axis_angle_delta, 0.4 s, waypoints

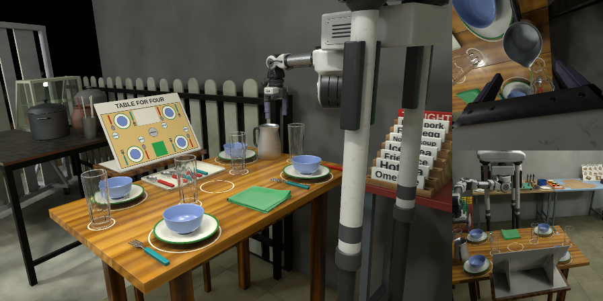R 753 -367 945, -1 1 -100, 3 -100 -1, 110. Base. Camera -231 838 1216, 71 -65 -27, -68 -73 -5

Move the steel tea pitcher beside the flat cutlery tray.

position: 4.1 0.3 -1.8; rotation: -0.78 -0.62 -0.01 0.6
base: 0.0 0.0 0.0
